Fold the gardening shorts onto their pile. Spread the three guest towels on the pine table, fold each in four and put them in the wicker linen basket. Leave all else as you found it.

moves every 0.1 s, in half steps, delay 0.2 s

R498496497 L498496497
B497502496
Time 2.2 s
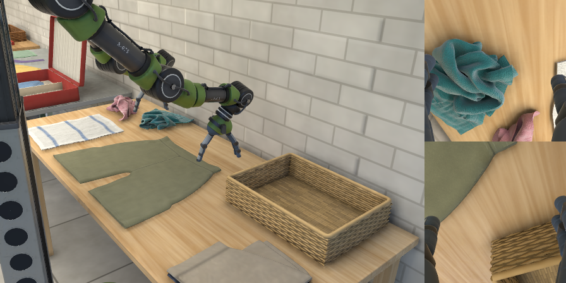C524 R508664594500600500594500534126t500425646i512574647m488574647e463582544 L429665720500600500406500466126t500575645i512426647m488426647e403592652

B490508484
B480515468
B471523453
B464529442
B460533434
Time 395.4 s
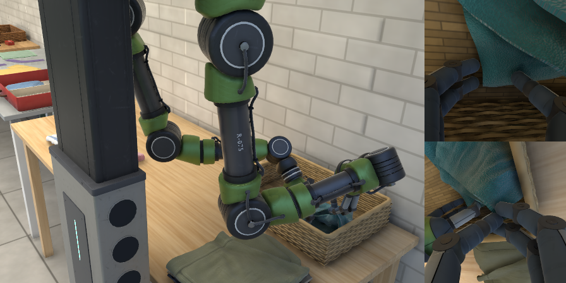C524 R587657498487596527538530412000t500500643i512509645m488500645e518627449 L567686519509599489562486423036t500527646i512474647m488474647e465624534

L497498499
L497500499
L497502499
L497504499
L499504498
L499504498
L499504498
L497504499
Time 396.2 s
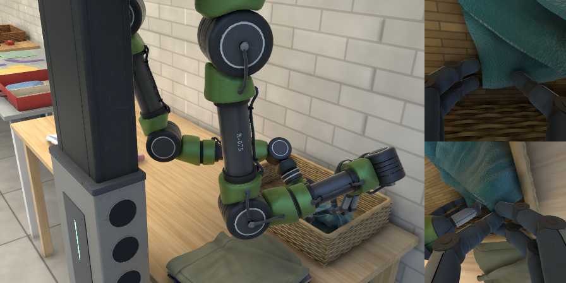C524 R587657498487596527538530412000t500500643i512509645m488500645e518627449 L567687519509599489562486423036t500527646i512474647m488474647e465624534

hold
hold
Lt500495500i500504501m500504501
hold
L497502499t500495500i500504500m500504500
Lt500495500i500505500m500505500
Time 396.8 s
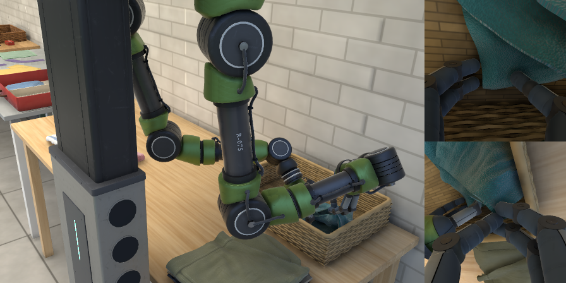C524 R586656498487596526538529412000t500500643i512509645m488500645e518627449 L567687519509599489562486423031t500524646i512476647m488476647e465624534

Lt500495500i500505500m500505500
Lt500494500i500505500m500505500
Lt500494500i500505500m500505500
Lt500494500i500505500m500505500
Lt500494499i500505500m500505500
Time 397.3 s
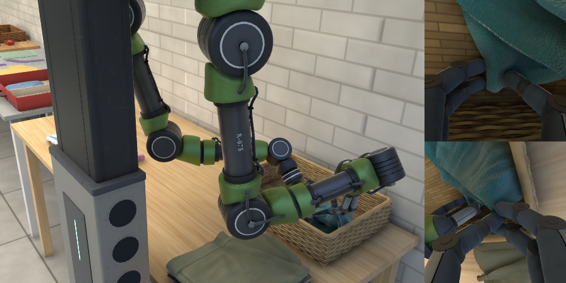C524 R587657498487596527538530412000t500500643i512509645m488500645e518627449 L567687519509599489562486423019t500518646i512482647m488482646e465624534

L496502501t500493499i500505500m500505500
L496504501t500499499i500506500m500505500
Li500506500m500505500
Li500506500m500506500
Li500506500m500506500
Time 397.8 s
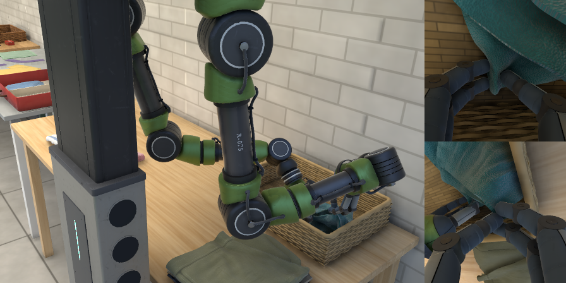C524 R587656498487596527538530412000t500500643i512509645m488500645e518627449 L567687519509599489562485423011t500515646i512487647m488488647e465624534

Li500507499m500506499
L497502499t500499500i500507499m500507499
Li500507499m500507499
L497502499t500499500i500507499
Li500502499m500502499
